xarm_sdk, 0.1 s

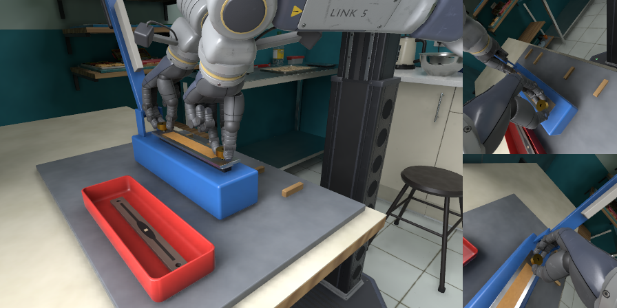R 503 -99 117, 0 0 -100, 21 -98 0, 17, tips 13 30 124, 24 63 125, 6 62 125, -11 43 56, -22 42 51. L 501 101 116, 1 0 -100, 37 93 0, 17, tips 17 -31 124, 24 -61 125, 6 -63 125, -10 -42 56, -22 -42 51. Base. Camera 773 451 286, -59 -72 -38, -77 64 -1
right.set_servo_cartesian([503.2, -99.3, 116.7, -179.7, 0.0, 12.0])
right.set_gripper_position(151)
right.move_thumb(13.2, 30.3, 124.2)
right.move_index(23.7, 62.7, 125.1)
right.move_middle(5.7, 61.9, 125.2)
right.move_ring(-10.5, 43.4, 55.5)
right.move_little(-22.2, 42.0, 50.8)
left.set_servo_cartesian([501.3, 101.0, 115.5, 179.8, 0.3, 158.2])
left.set_gripper_position(147)
left.move_thumb(16.7, -30.8, 123.9)
left.move_index(24.2, -61.5, 124.9)
left.move_middle(6.3, -63.3, 125.0)
left.move_ring(-10.4, -42.2, 55.8)
left.move_little(-22.1, -42.0, 50.5)
base.move(0.0, 0.0, 0.0)

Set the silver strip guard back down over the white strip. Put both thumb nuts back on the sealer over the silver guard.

right.set_servo_cartesian([503.8, -99.9, 116.0, -179.8, 0.0, -15.9])
right.set_gripper_position(19)
right.move_thumb(16.4, 45.6, 119.1)
right.move_index(22.4, 55.9, 122.4)
right.move_middle(5.6, 54.6, 122.4)
right.move_ring(-10.3, 42.8, 55.7)
right.move_little(-21.7, 41.5, 51.3)
left.set_servo_cartesian([502.2, 100.4, 114.9, 180.2, -0.1, 130.6])
left.set_gripper_position(17)
left.move_thumb(16.2, -45.7, 119.2)
left.move_index(22.4, -53.6, 122.6)
left.move_middle(6.1, -55.4, 122.0)
left.move_ring(-10.6, -42.4, 55.7)
left.move_little(-21.6, -41.6, 50.8)
base.move(0.1, 0.0, 0.0)
